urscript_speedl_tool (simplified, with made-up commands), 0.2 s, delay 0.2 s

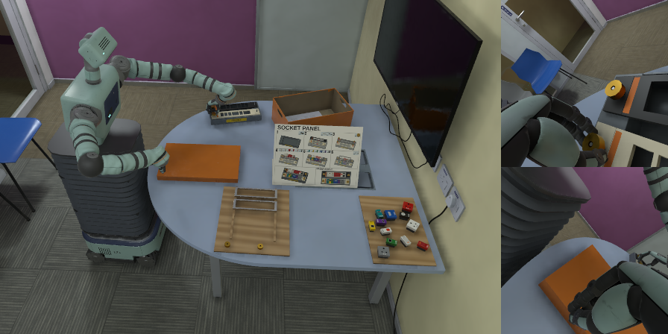R -387 1288 1345, 0 100 1, -9 -1 100, 0, tips 13 35 104, 20 41 105, 5 41 105. L -191 1360 1905, 0 100 0, 95 0 -32, 15, tips 17 -25 104, 21 -53 106, 5 -52 105. Base. Camera 1419, 1 68 73, 100 -2 0

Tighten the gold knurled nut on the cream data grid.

right: speedl(in_tool([0.000, 0.000, 0.000, 0.00, 0.00, 0.00]), a=5)
right: rq_move(255)
right: set_thumb([0.000, 0.000, 0.000])
right: set_index([0.000, 0.000, 0.000])
right: set_middle([0.000, 0.000, 0.000])
left: speedl(in_tool([0.000, 0.000, 0.000, 0.00, 0.00, 0.00]), a=5)
left: rq_move(204)
left: set_thumb([0.017, 0.085, 0.026])
left: set_index([0.007, -0.062, 0.017])
left: set_middle([-0.002, -0.042, 0.016])
set_base([0.000, 0.000, 0.00])
